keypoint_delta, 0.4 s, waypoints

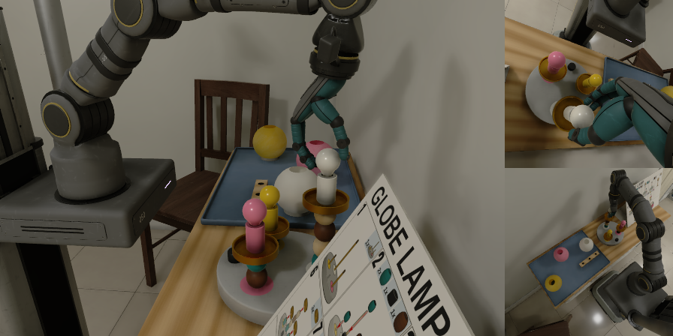R 101 187 497, 33 90 -29, -67 44 60, 43, tips 13 12 105, 17 67 105, 3 68 106. Base. Camera 410, -1 38 93, 100 3 0

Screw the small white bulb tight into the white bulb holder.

R500500500489507511512492490t500510500i500492500m500490500 B500500500
